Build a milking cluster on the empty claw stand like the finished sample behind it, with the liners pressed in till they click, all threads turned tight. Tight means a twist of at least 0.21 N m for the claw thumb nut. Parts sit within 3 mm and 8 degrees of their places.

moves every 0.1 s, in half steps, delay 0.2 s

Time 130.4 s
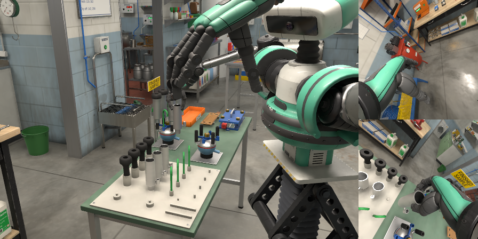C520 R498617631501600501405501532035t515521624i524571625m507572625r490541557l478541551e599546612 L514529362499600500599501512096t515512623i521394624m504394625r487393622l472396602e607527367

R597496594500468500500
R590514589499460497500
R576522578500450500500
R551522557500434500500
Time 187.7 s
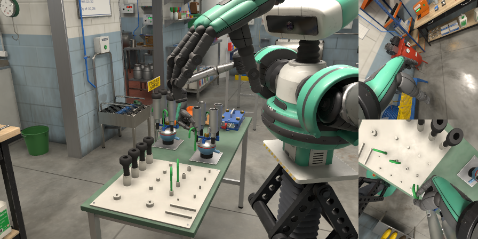C520 R516638610574559467441580509000t514537625i516556626m506544568r490541561l478540555e573562614 L514529362499600500599501512096t515512623i521394624m504394625r487393622l472396602e608527367

R525486524498420499500
R526488522498420499500
R525488521497420501500e531506503 Le500500500
R525488521496420500500
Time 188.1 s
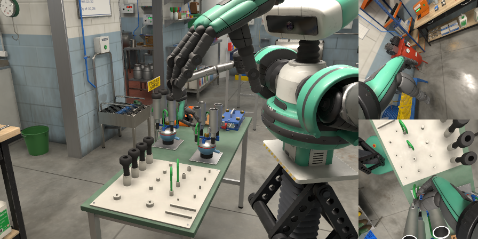C520 R521635617580559513445579475000t515537625i516556626m506544568r490541561l478540555e574562614 L514529362499600500599501512096t515512623i521394624m504394625r487393622l472396602e608527367

R524490518496420500500
R527492520498420499500
R526490519498420499500
R524490518498426499500e557504496
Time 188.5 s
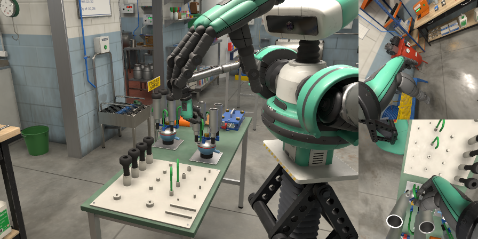C520 R525633623559560553468579447000t515537625i516556626m506544568r490541561l478540555e581563615 L514529362499600500599501512096t515512623i521394624m504394625r487393622l472396602e608527367

R517494511498452499500
hold
hold
hold
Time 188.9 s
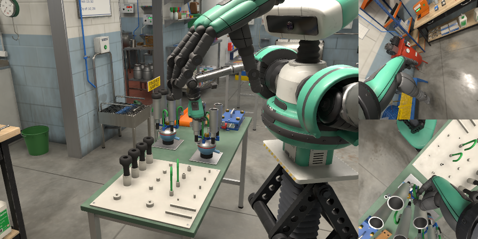C520 R529631628527560575497579438000t515537625i516556626m506544568r490541561l478540555e592563615 L514529362499600500599501512096t515512623i521394624m504394625r487393622l472396602e607527367

R501504506503504499500
R507508512504506500500
R508510513506506502500
R508508510506506502500
